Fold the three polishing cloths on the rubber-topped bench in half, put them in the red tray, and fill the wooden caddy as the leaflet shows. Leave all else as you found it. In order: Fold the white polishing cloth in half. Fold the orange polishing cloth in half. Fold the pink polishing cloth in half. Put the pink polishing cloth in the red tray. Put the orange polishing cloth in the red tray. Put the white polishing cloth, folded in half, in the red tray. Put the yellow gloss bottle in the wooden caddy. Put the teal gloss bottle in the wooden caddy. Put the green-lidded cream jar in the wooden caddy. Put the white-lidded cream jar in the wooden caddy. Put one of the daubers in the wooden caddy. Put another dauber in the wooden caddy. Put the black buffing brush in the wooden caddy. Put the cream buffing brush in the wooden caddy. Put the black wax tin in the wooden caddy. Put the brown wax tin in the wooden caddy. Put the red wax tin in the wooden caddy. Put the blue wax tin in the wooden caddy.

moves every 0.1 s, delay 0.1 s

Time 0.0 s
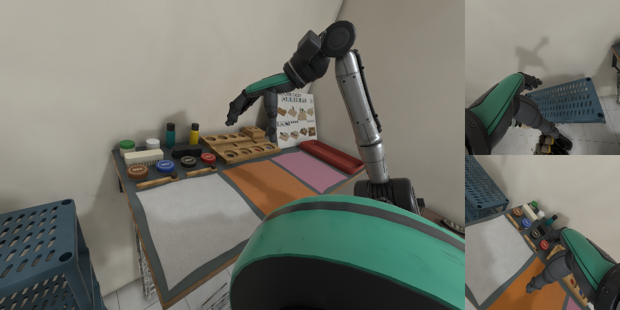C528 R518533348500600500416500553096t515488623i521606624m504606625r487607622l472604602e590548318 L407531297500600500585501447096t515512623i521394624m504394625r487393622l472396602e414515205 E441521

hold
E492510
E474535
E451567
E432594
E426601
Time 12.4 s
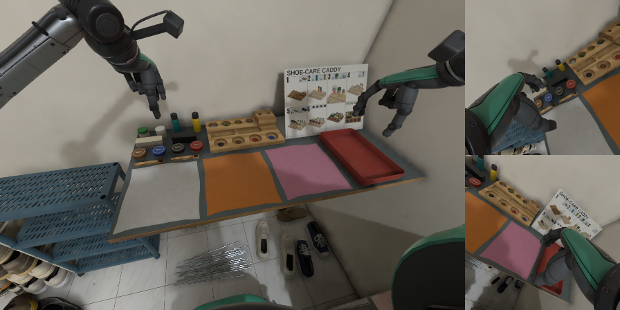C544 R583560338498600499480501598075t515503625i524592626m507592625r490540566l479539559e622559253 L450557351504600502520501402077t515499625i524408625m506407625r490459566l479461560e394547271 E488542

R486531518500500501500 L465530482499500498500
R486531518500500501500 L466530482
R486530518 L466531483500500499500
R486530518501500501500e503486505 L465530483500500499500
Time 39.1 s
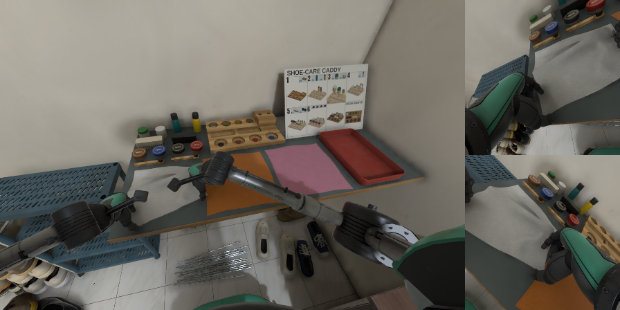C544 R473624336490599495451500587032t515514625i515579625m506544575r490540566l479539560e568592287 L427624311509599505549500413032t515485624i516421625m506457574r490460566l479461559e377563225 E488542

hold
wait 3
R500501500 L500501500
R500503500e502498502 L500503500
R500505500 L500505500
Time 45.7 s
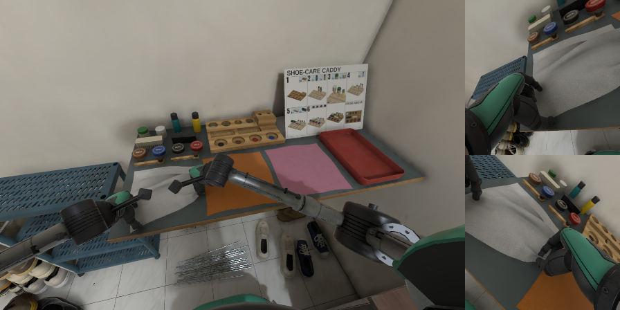C544 R472626336490599495451500587000t516540623i517554624m506545563r490543556l478541551e569591287 L428626314509599506549501413041t515490625i515413625m506457573r490460565l479461559e377564227 E488542

Lt501490499m500500497r500500497
Lt501492499i501512499m500500497r500500497l501499497
Lt500493499i501512499m500500497r500500497
Lt500494500i501511499m500500497r500500497l500500498
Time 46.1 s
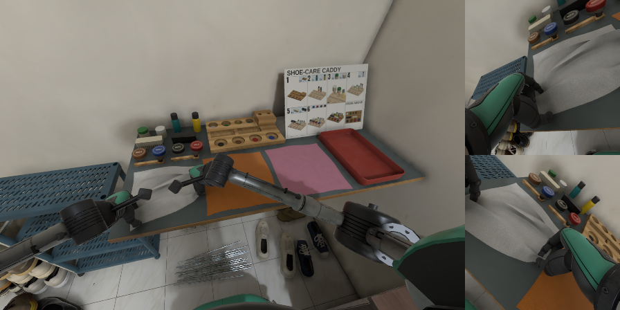C544 R472626336490599495451500587000t516540623i517554624m506545563r490543556l478541551e569591287 L428626314509599506549501413025t516479623i515422625m506457569r491460561l479460555e377564227 E488542

Lt500497500m500500497r500500497l500500498
Lt500500501i500505500m500500497r500499498
Lm500499498l500499499
Lm500500501r499498501l500499501
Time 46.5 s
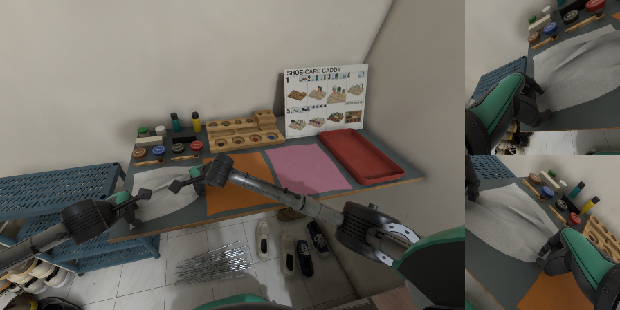C544 R472626336490599495451500587000t516540623i517554624m506545563r490543556l478541551e569591287 L428626314509599506549501413021t515477624i515425625m507456566r491460558l479460553e377564227 E488542

Lt500499500i500505500m500500503r499499502l500500502
Lt500493499i501511499
Lt501487497i502517497m500500499r500499500l501500500
Lt501485496i502519496m500500497r500499498l500499498
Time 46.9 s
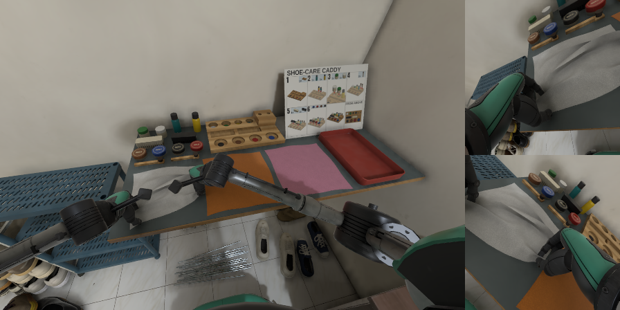C544 R472626336490599495451500587000t516540623i517554624m506545563r490543556l478541551e569591287 L428626314509599506549501413013t516471623i516431625m506456568r490459560l479460555e377564227 E488542

Lt501488497i502516496r500499497
Lt500491498m500500497l500500498
Li501508498m500499498r500499498l500499498
Lt500495499i501507498m500499498r500499498
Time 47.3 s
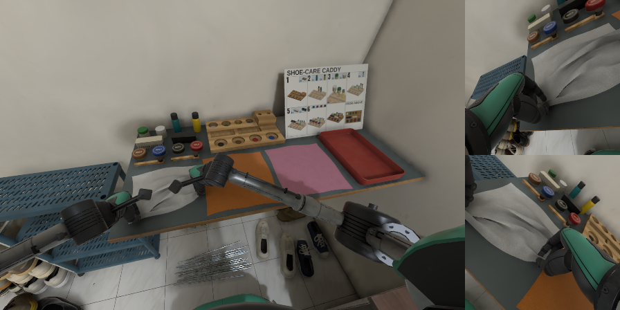C544 R472626336490599495451500587000t516540623i517554624m506545563r490543556l478541551e569591287 L428626314509599505549500413000t517461621i517443622m507456564r490458557l478459552e377564227 E488542

Lt500494499i501508498
hold
Lt500493498i501509497
Lt500493498i501510497
Lt500492498
hold
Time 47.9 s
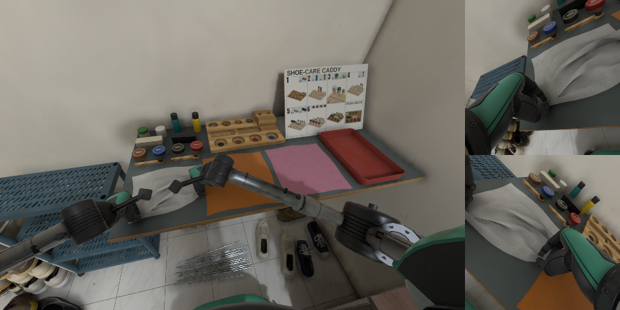C544 R472626336490599495451500587000t516540623i517554624m506545563r490543556l478541551e569591287 L428626314509599505549500413000t516460622i517444623m507455563r490457556l478458551e377564227 E488542

Lt500491497i501511496
hold
R500501499 L499501500
R500499496500501500500 L498500500500501501500
R500497492500502500500 L496497500500502501500
R500493488501503500500i502488495 L495493501501504501500t501490496
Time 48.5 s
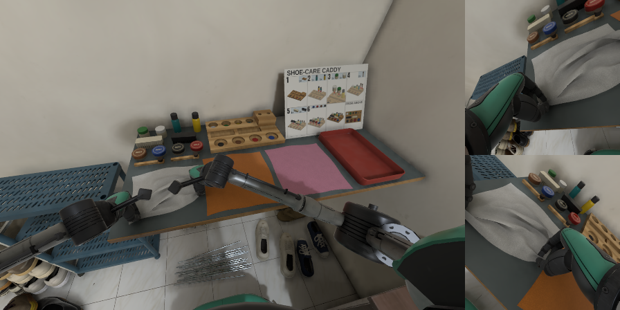C544 R473626334490599495452500588000t516540623i517554624m506545563r490543556l478541551e569592286 L427626313509599505548500412000t517460622i516445623m507456563r490457556l478458551e377564227 E488542

R499490487501504500500 L494490502501504500500
R499488486501505501500 L495488501502505500500t500490497
R499488487501505501500 L496487501502505500500
R500487489501504500500 L496486502501505501500
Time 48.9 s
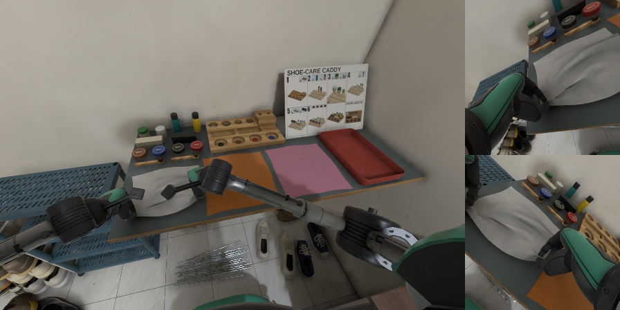C544 R472622330489599497457498590000t515540623i517554624m506545563r490543556l478541551e569593285 L426622314509599506543502410000t517460622i517445623m507456563r490457556l478458551e376561225 E488542

R500486491501504500500 L496486502501504501500i502511496
R499485493501504500500 L496485502501504501500t500490496
R498484494502505501500 L496484503501504500500
R498483495502505501500 L496483503501505500500
